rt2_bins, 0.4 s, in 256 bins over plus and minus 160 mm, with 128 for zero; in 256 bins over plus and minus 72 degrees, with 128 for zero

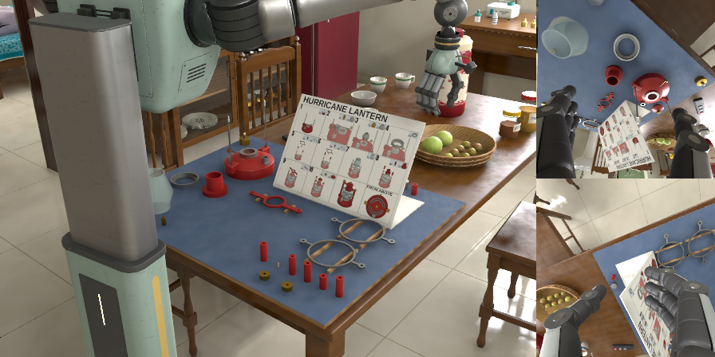R 590 -477 349, 0 0 -100, -90 44 0, 52, tips 0 -36 145, 23 34 146, 0 34 146, -23 34 146. L 431 274 297, 13 -34 -93, 94 35 1, 126, tips 0 76 145, 23 -74 147, 0 -74 147, -23 -74 147. Base. Camera -855 -891 863, 75 49 -44, 54 -84 -3

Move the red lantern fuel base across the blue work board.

0 128 127 128 128 128 128 150 128 128 128 128 128 128 128 128 128 128 128 128 128 127 128 128 128 128 0 128 128 128 128 128 128 128 128 128 128 128 128 144 92 149
